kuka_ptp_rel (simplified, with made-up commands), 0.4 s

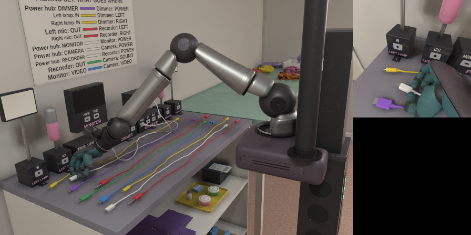R joints -18 60 19 80 56 -9 -27, 641 380 12, 2 51 -86, 100 -3 0, 2, tips 18 34 106, 18 57 108, 7 44 67, -9 40 59, -21 40 54. Torso joints 623. Base. Camera -195 988 519, 53 -80 -30, -84 -54 -5

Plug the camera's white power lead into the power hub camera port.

PTP_REL {A1 -7.44, A2 -7.81, A3 -6.74, A4 6.01, A5 12.02, A6 -10.19, A7 4.98}
GRIP(0.0)
SET_thumb({thumb_x -0.7, thumb_y -3.0, thumb_z 1.9})
SET_index({index_x -0.5, index_y 2.7, index_z 1.5})
SET_middle({middle_x 0.0, middle_y 0.5, middle_z -2.5})
SET_ring({ring_x -0.4, ring_y 0.8, ring_z -1.0})
SET_little({little_x -0.5, little_y 1.6, little_z -1.7})
